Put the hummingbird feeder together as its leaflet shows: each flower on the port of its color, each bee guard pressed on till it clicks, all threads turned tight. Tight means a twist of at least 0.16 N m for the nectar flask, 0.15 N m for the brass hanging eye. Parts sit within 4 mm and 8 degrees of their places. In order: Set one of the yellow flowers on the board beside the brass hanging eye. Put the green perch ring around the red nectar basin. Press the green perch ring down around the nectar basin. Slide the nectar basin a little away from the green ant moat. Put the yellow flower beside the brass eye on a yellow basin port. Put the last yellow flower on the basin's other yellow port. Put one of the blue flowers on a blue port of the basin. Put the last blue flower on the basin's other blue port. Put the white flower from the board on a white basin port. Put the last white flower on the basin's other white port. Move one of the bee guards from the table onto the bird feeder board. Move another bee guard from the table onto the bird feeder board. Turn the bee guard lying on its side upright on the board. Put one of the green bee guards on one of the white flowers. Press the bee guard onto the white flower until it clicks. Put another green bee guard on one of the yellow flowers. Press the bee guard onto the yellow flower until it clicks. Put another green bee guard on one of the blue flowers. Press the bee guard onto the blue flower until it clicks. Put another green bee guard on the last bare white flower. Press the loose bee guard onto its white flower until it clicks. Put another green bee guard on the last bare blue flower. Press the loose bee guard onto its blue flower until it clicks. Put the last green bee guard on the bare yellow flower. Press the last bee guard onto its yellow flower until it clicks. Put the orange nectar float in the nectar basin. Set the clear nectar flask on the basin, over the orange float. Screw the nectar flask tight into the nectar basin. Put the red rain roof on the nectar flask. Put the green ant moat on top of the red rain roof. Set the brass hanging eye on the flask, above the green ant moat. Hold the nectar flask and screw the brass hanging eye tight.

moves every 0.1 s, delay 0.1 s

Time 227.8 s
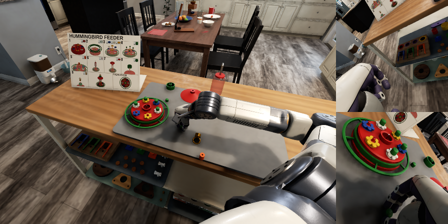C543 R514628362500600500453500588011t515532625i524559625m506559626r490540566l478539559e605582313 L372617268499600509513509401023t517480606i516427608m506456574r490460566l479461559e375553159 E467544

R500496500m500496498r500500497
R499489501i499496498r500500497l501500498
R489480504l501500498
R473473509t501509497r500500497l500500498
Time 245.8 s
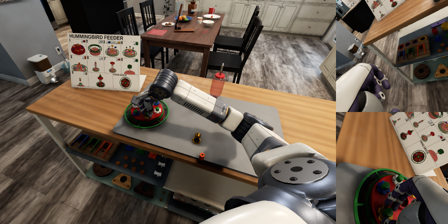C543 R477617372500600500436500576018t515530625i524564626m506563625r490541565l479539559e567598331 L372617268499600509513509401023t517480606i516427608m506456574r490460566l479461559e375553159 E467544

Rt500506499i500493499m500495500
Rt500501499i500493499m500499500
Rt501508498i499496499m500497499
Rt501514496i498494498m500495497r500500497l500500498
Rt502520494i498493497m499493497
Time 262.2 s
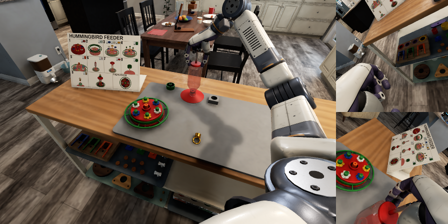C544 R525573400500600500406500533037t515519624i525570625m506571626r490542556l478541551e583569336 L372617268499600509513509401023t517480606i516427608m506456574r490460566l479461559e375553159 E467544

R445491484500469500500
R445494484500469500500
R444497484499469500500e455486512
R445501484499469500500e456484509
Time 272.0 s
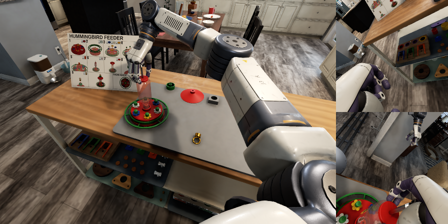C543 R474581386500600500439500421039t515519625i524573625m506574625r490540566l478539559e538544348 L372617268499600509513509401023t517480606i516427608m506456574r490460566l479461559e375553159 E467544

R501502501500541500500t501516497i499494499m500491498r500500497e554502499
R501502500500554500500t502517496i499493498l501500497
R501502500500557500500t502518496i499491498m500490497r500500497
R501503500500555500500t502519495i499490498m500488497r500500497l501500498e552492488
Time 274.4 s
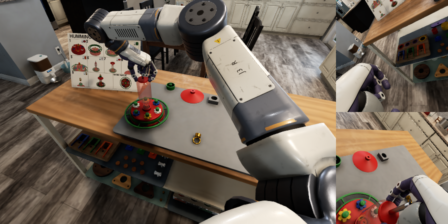C543 R474582386500600500600500501037t516520624i523571625m506572624r490543556l478542551e516526339 L373617268499600509513509401023t517480606i516427608m506456574r490460566l479461559e375553159 E467544

hold
hold
hold
Rt501512498i500496499m500496499
Rt500499500i500499500m500499500
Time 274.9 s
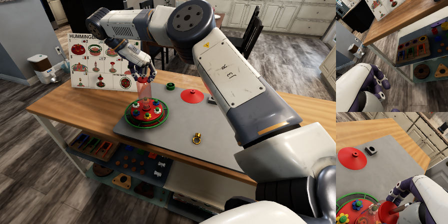C543 R474582386500600500599500488037t515520624i523571625m506572625r490543556l478542551e513527338 L373617268499600509513509401023t517480606i516427608m506456574r490460566l479461559e375553159 E467544

Rt500498500i500502500m500502500
Rt500496500i500504500m500505500
Rt500496500i500507500m500507500r500499502l500499501
Rt500496500m500505500r501497503l501497503
Rt500498500r500498506l501497504
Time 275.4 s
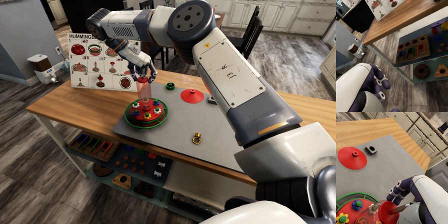C543 R474583386500600500599500488045t515516624i524576625m506577625r490543556l478542551e513527338 L372617268499600509513509401023t517480606i516427608m506456574r490460566l479461559e375553159 E467544

Rr500499504l500500504
R500500500500489500500r500500503l500500503e506490498
R500499500500469500500r500500502
R500498500500451500500r500500502l501500502
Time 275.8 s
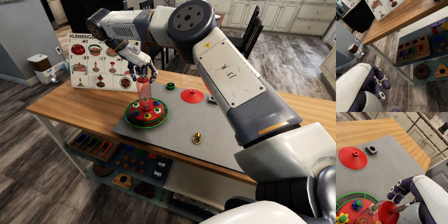C543 R474583386500600500600500492050t515514624i524579625m506579625r490540561l478540556e513526338 L372617268499600509513509401023t517480606i516427608m506456574r490460566l479461559e375553159 E467544

R501497499500443500500t500501500r500500502e542471500
R501498499500442500500r500500502l500500502
R501499499500443500500r500500502e553490505
R499500500500443500500r500500502
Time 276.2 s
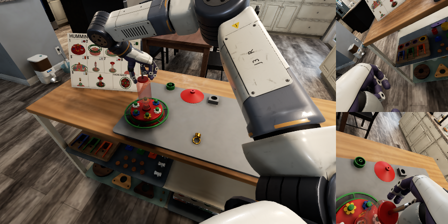C543 R475582386500600500582500558050t515514624i524579625m506579625r490540564l478540558e527516338 L372617268499600509513509401023t517480606i516427608m506456574r490460566l479461559e375553159 E467544

R500500501500443501500l501500501
R500500500500443501500
R501499499500444501500e555511500
R500500499500443500500l500499501
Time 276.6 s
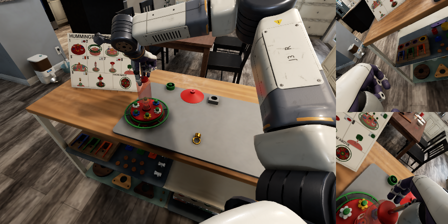C543 R474582386500600500519500598050t515514624i524579625m506579625r490540566l479540559e549517340 L372617268499600509513509401023t517480606i516427608m506456574r490460566l479461559e375553159 E467544

R500500501500444500500
R500501501500447500500e536521499
R501501502499450501500
R501500501499453501500
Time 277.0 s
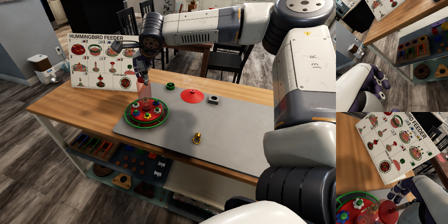C543 R474582385501600500447500585050t515514624i524579625m506579625r490540566l479539560e566524340 L372617268499600509513509401023t517480606i516427608m506456574r490460566l479461559e375553159 E467544

R500500501499454501500e509533507
R500500501500454501500e499540511
R500501502499451500500e487547514
R501501502499447500500
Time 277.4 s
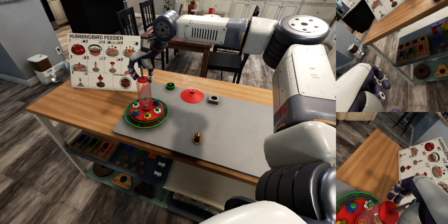C543 R474582386501600500407500537050t515514624i524579625m506579625r490540566l478539560e570535342 L372617268499600509513509401023t517480606i516427608m506456574r490460566l479461559e375553159 E467544

R500502501499444500500
R499501500500442500500
R499500499500441500500
R499500499500442500500e431496505
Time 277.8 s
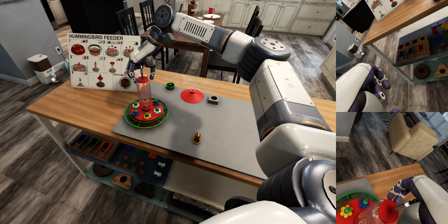C543 R475582386500600500406500467050t515514624i524579625m506579625r490540566l478539560e558546346 L372617268499600509513509401023t517480606i516427608m506456574r490460566l479461559e374553159 E467544

R499500499500453500500
R499499499500474499500
R500499499500491499500
hold
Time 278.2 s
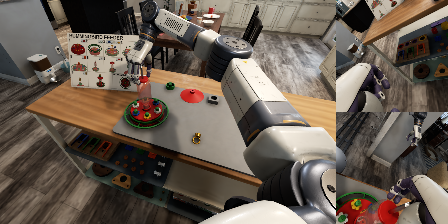C543 R474582386499600500442499419050t515514624i524579625m506579625r490540566l478539560e538545348 L373617268499600509513509401023t517480606i516427608m506456574r490460566l479461559e375553159 E467544

hold
R500500501t500505500i500495500m501496500
hold
R500500501t500505500i500495500
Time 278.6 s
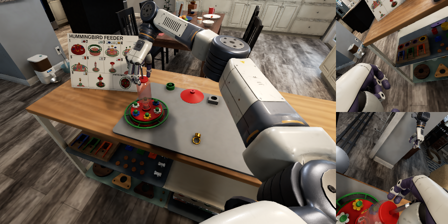C543 R474582386500600500443499418046t515516624i524577625m506577625r490540566l478539560e536545347 L372617268499600509513509401023t517480606i516427608m506456574r490460566l479461559e375553159 E467544

Rt500504500i500496500m500496500
Rt500504500i500499500
Rt500499500i500501500m500499501
Rt501507499i499496500m500498500r500500499l500501499
Rt501516497i499491499m499494498r500500497l501500497
Rt502523495i499488498m499490497
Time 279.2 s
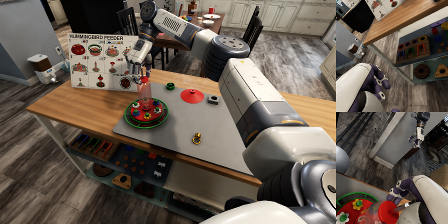C543 R474582386500600500443500418039t515520624i524574625m507575625r490540565l478539559e536545348 L372617268499600509513509401023t517480606i516427608m506456574r490460566l479461559e375553159 E467544

Rr500500497l501501497
Rt502523494i499487497m500488497r500500497l501501497
hold
R500500500500504500500r500500497l500500498
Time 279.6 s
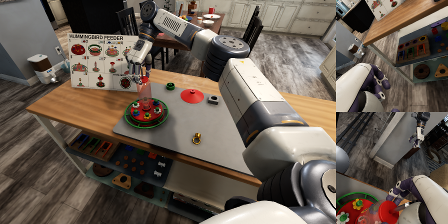C543 R474582386500600500443500418036t515522624i524573625m506573625r490540561l479540555e536545348 L372617268499600509513509401023t517480606i516427608m506456574r490460566l479461559e375553159 E467544

R500501500500521500500r500500497l500500498
R500502501500540500500e555501499
R501503501500553500500r500501497l500501498
R501503501500557500500
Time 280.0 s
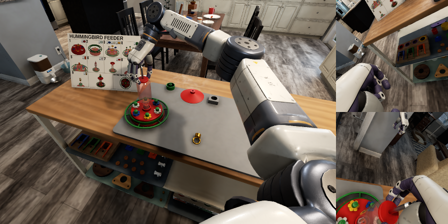C543 R474582386500600500419500442036t515522624i525573625m506573625r490540559l479540553e545546348 L372617268499600509513509401023t517480606i516427608m506456574r490460566l479461559e375553159 E467544

R500504501500556500500
R500504501500554500500r499501499l500501499e542490489
R500503501500552500500e531484489
R500503501500551500500
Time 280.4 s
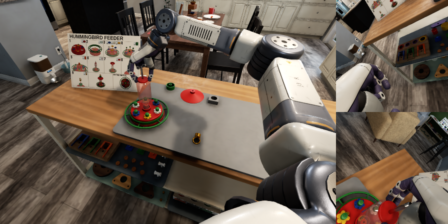C543 R474582386500600500401500511036t515521624i525572625m506573625r490541557l478541552e566544345 L372617268499600509513509401023t517480606i516427608m506456574r490460566l479461559e374553159 E467544

R500503501500550500500r500502499
R500503501500549500500
R501503501500550499500e489482500
R501503501500553499500
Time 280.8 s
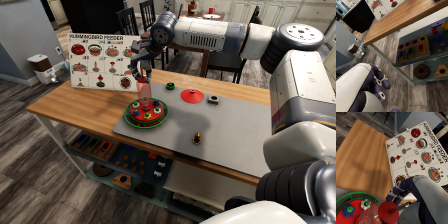C543 R474582386499600499434500575036t514522624i525572625m506573625r490543556l478542551e570535342 L372617268499600509513509401023t517480606i516427608m506456574r490460566l479461559e375553159 E467544

R501503501500556499500
R501504501500557499500e458483505
R501504502500557498500e451485505
R501503502500557498500e447487503
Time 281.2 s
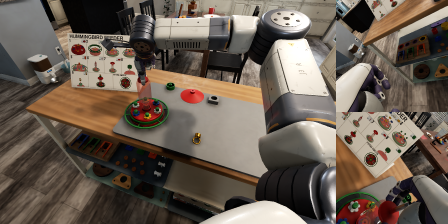C543 R474582386498600500493500600036t514522624i525572625m506573625r490543556l478542551e561531343 L372617268499600509513509401023t517480606i516427608m506456574r490460566l479461559e375553159 E467544

R501503502499557498500
R501503501499558499500
R501504501499558499500e445497496
R502504501499557499500t503524494e445491491
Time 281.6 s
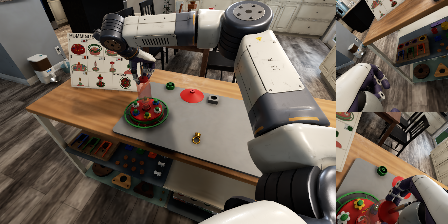C543 R474582386499600500563501577036t514521624i525572625m506573625r490543556l478542551e541528345 L373617268499600509513509401023t517480606i516427608m506456574r490460566l479461559e375553159 E467544

R502504500499557498500e446492488
R501503500499557499500e449503489
R501503501499550499500e457508490
R501503501499530500500
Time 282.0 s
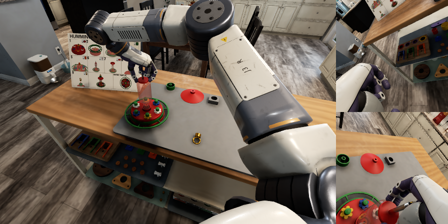C543 R474583386499600501599500514036t515521624i525572625m506573625r490543556l478542551e521525341 L373617268499600509513509401023t517480606i516427608m506456574r490460566l479461559e375553159 E467544

hold
R501503500
hold
Rt503521495i498491498m500491498
Rt501509498i499496499m500496499
Rt500499500i500501500m500501500
Rt500497500i500503500m500503500
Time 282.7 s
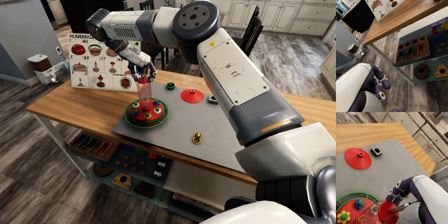C543 R474583386500600500600500496037t515520624i524572625m506573625r490543556l478542551e515527340 L373617268499600509513509401023t517480606i516427608m506456574r490460566l479461559e375553159 E467544

Rt500496500i500505500m500505500
Rt500495500i500507500m500507500r500498504l501498502
Rt501495500i500505500m500504500r500499503l501497503
Rt501498500r500498507l500498505
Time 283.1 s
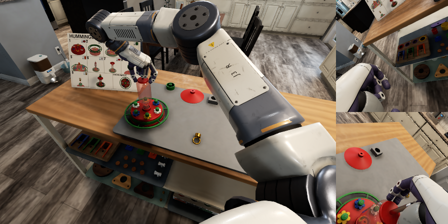C543 R474584386500600500600500496047t514516624i524577625m506578625r490543556l478541551e515528339 L372617268499600509513509401023t517480606i516427608m506456574r490460566l479461559e375553159 E467544

R500500500500499500500r500500504
R500499500500483500500t500501500r500500504l500500503
R500498500500462500500r500500502e526480501
R501497500500447500500r500500502l501500502
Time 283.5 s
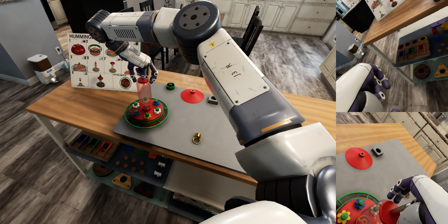C544 R474583386500600500600500509051t515514624i524579625m506580625r490541563l478539557e520524340 L373617268499600509513509401023t517480606i516427608m506456574r490460566l479461559e375553159 E467544

R501497499500443500500r500500502
R500498499500442500500r500500502l501500502e549482501
R500500500501442500500r500499501
R500501500500443500500r500499501l500500501
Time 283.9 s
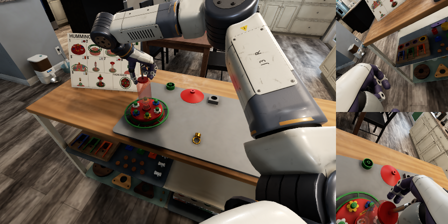C543 R474582386500600500572500569051t515514624i524579625m506580625r490541565l479539559e532518340 L372616268499600509513509401023t517480606i516427608m506456574r490460566l479461559e375553159 E467544

R500500500500443500500e556503501
R500499500500443501500
R501500500500443501500e553513498
R501500500500444501500
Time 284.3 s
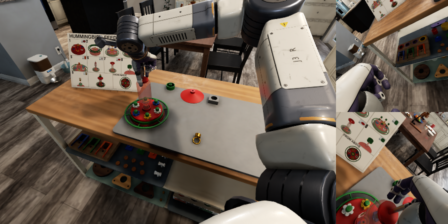C543 R474583386501600500504500600051t515514624i524579625m506580625r490540566l479539560e553519340 L372617268499600509513509401023t517480606i516427608m506456574r490460566l479461559e375553159 E467544

R501500501500446500500
R500500501500449501500e528521500
R500501502500452501500
R500500502499453501500e510527505
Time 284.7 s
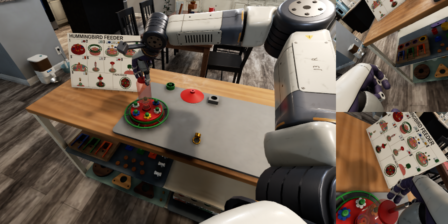C543 R474582386501600500436500577051t515514624i524579625m506580625r490540566l479539560e568526340 L372617268499600509513509401023t517480606i516427608m506456574r490460566l479461559e375553159 E467544

R500500501499454500500e501539510
R500500501499453500500e492545512
R501502501500465501500
R501501501500482501500
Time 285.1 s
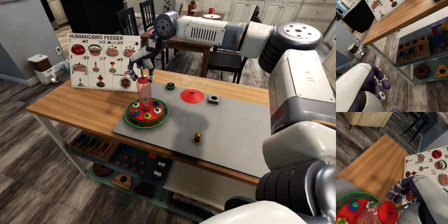C543 R474582386501600500403501525051t515514624i524579625m506580625r490540566l479539560e569539343 L372617268499600509513509401023t517480606i516427608m506456574r490460566l479461559e375553159 E467544

hold
R499499499500499500500
hold
hold
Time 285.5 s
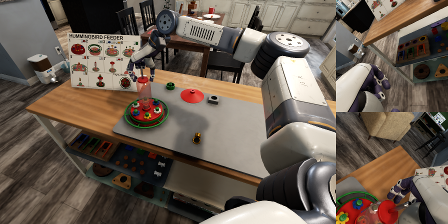C543 R474582386500600500400500509051t515514624i524579625m506580625r490540566l479539560e568542344 L372616268499600509513509401023t517480606i516427608m506456574r490460566l479461559e375553159 E467544

Rt500505500i499495500m500496500
hold
R500500499t500505500i500495500m500496500
Rt500504500i500496500m500496501
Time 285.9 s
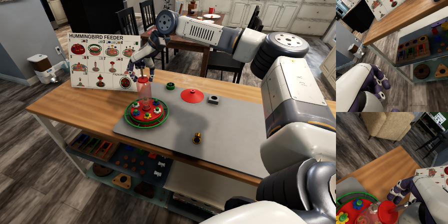C543 R474582386500600500400500509043t515518624i523575625m506576625r490540566l479539560e567542344 L372616268499600509513509401023t517480606i516427608m506456574r490460566l479461559e375553159 E467544

Rt500504500i500496500m500496501
R500500500500503500500t500499500i500501500m500496500
R500501500500518500500t500503499i500499500m500498499
R500502500500536500500t501513498i499494499m500495498r500500498l500500498
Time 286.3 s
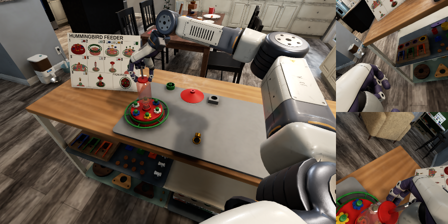C543 R474582386500600500401500510040t515519625i524574625m506573626r490540566l479539560e568542344 L372616268499600509513509401023t517480606i516427608m506456574r490460566l479461559e375553159 E467544

R500501499500546500500t502522495i499490498m500491497r500500497l501500497
R500501499500548500500t503524495i499489498m499489497
R499502499500549500500t503523494i499488497m499487496r500500497l501501497
R499502500500552500500r500500497e482491504
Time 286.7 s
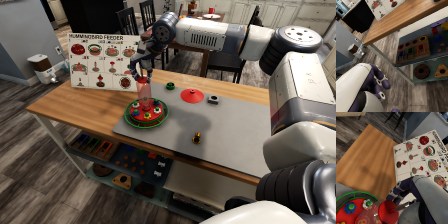C543 R474583386500600500419500559037t514521624i524573625m506574625r490540563l479539557e571538342 L372616268499600509513509401023t517480606i516427608m506456574r490460566l479461559e374553159 E467544

R499502500499557500500i498489498l500500498
R499502500499559500500t505522494m500488497r500500497l500500498
R499502500499560499500e452485506
R499502500499561499500r500501497l500501498
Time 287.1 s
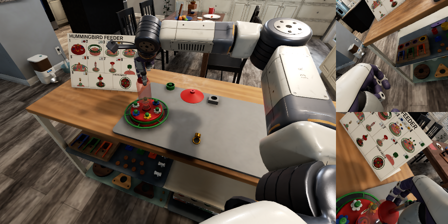C543 R474583386499600500488500599037t514521624i524572625m506573625r490540560l479540554e557533345 L372617268499600509513509401023t517480606i516427608m506456574r490460566l479461559e374553159 E467544

R499502500499556499500
R499502500500536499500
R499502500499515499500t504523494r500501498l500501499
hold
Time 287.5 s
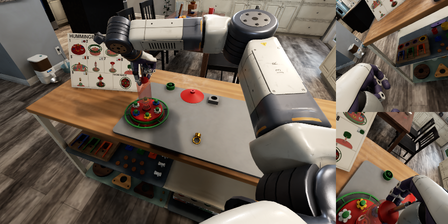C543 R474583386499600501546499589037t514521624i523572625m505573625r490541558l479540552e545531346 L373617268499600509513509401023t517480606i516427608m506456574r490460566l479461559e375553159 E467544

hold
Rt503522495m500490497r499501499l500501499
Rt501511498i499495499m500495499r500501500
Rt500499500i500501500m500501500r500500501l500500501
Rt500498500i500502500m500503500r500499501l500499501
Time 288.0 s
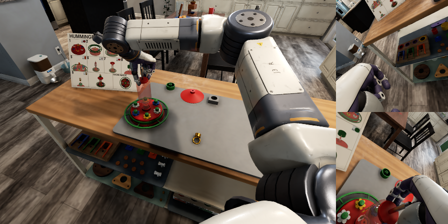C543 R474583386500600501548500588037t514520624i523572625m505573625r490542556l478542551e543531346 L372617268499600509513509401023t517480606i516427608m506456574r490460566l479461559e375553159 E467544

Rt500496500i500504500m500505500r500499500
Rt501495500i500506500m500506500r500500502l500500501
Rt501495500r500499504l500500503
Rt501497500m501502500l501498505
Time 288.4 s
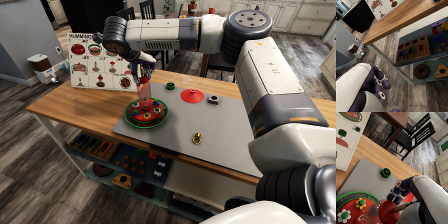C543 R474583386500600500548500588048t515515624i523578625m505578625r490542558l478541552e543531345 L372617268499600509513509401023t517480606i516427608m506456574r490460566l479461559e375553159 E467544

Rt500499500r500497504l501499503
R500500500500487500500r500498503
R500499500500466500500t500501500r500499503l500500502e532498498
R501498500500449500500
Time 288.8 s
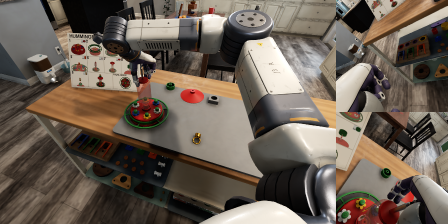C543 R474584386500600500544500590051t515513624i524580625m506579625r490539562l478540556e545532345 L373617268499600509513509401023t517480606i516427608m506456574r490460566l479461559e375553159 E467544

R502497500500442500500
R501498500500440500500r500501501l500500501
R500499500500440500500r500501501l501500501e542514493
R500500500500443501500r500501501
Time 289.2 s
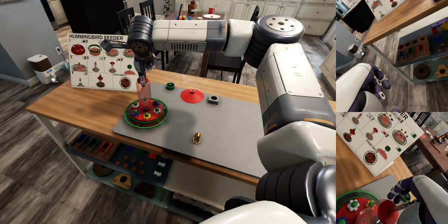C543 R474583386501600499465501594050t515514624i524580625m506579625r490539564l478540558e565536343 L372617268499600509513509401023t517480606i516427608m506456574r490460566l479461559e374553159 E467544

R500499500500447502500r500501501
R500499501501455502500l500499501
R500499501501472502500
hold
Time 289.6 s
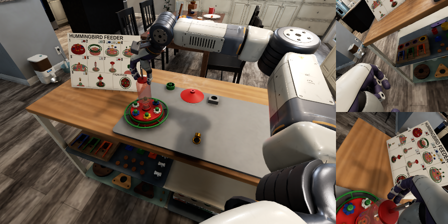C543 R474583386500600500418500557050t515514624i524580625m506579625r490540566l479540559e571540342 L372616268499600509513509401023t517480606i516427608m506456574r490460566l479461559e375553159 E467544

hold
hold
Rt500502500i500498500m500498500
R499500500t500505500i500495500m500496500
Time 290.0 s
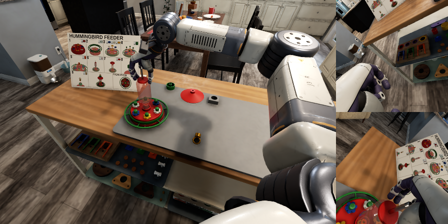C543 R474583386499600500413499549050t515515624i524579625m506579625r490540566l479539560e571541342 L372616268499600509513509401023t517480606i516427608m506456574r490460566l479461559e375553159 E467544

R499500500500500499500m500496500
Rt500504500i500495500m500496500
Rt500504500i500495500m500496500
R500500500500503500500t500504500i500495500m500496500
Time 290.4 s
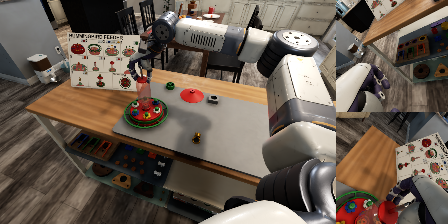C543 R474583386500600500413500549041t515519624i524574625m506575625r490540566l479539560e571541342 L372617268499600509513509401023t517480606i516427608m506456574r490460566l479461559e375553159 E467544

R500501500500518500500t500501500i500499500m500500501e499491499
R500502499499535500500t500509498i499496499m500497499r500500499l500500499
R500502499500547500500t502518496i499492498m500493497r500500497l501500497
R500503500500550500500t502516496
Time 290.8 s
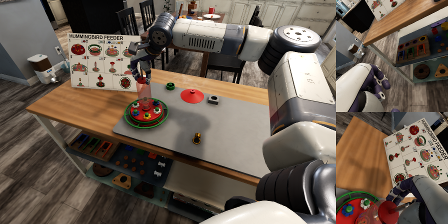C543 R474583386500600500431500572038t514520624i524573626m506574625r490540565l479539559e570538342 L372617268499600509513509401023t517480606i516427608m506456574r490460566l479461559e375553159 E467544

R500502500500551500500t503516497i499490498m500491498r500500497l501501497e470486505
R500502500500551500500t503518496i499490498m499490498r500500497l501500497
R500502500500551499500t503521495i498489497m499489497e457486505
R500503500500550499500r500500497l500500498
